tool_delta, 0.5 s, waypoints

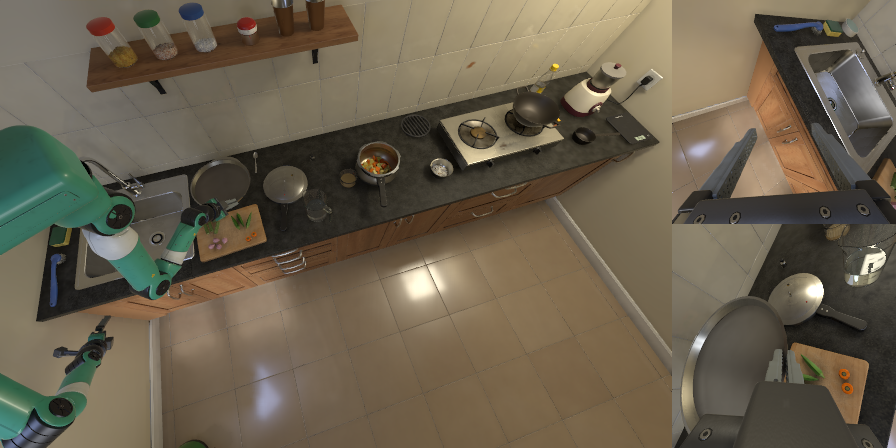R -438 992 548, 21 73 65, 52 48 -71, 5. L -869 1070 41, -48 76 44, 10 -45 89, 80. Base. Camera 1389, 0 91 41, 100 0 0

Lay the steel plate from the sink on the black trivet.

R500499499501500501495 L500500500 B437423525
